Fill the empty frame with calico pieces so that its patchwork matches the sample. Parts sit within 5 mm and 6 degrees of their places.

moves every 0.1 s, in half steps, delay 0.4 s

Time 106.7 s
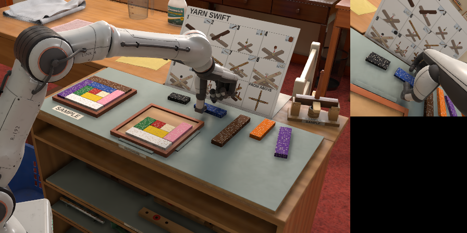C532 R532671543501600502560497580023t524535655i524597657m509562605r486557594l469556584e432586448

Rt500502497i501494497m500499495r500500496l501501496
Rt500501499i500498499r500500496
Rt500505499i500495499m500500495r500500496l501501496
Rm500500495r500500496l500501497
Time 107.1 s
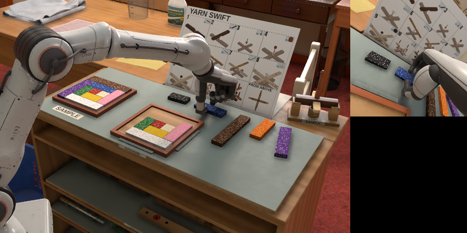C532 R532673543501600502560497580015t524541655i525591657m509562605r486557594l469556584e432586448

Rt501506499i501494499r500500496l500501497
R499500496t501508498i501493498m500500496r500501496l500501497
R499488496m500501496r500501496l500501497
R495474495t501509497i501492497m500501496l500501497
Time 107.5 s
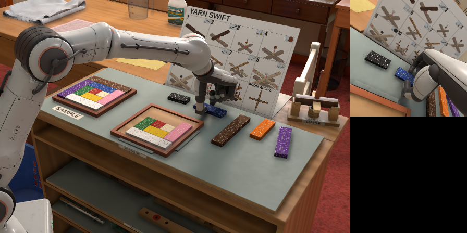C532 R532673543501600502560497580015t524539654i525590656m509561600r486557590l470557580e432586448

R478454485m500501497r499501497l500501497
R456446474500498500500m500501497r499501497
R434456462
R417478452500496500500m500501498r500502498l500500499
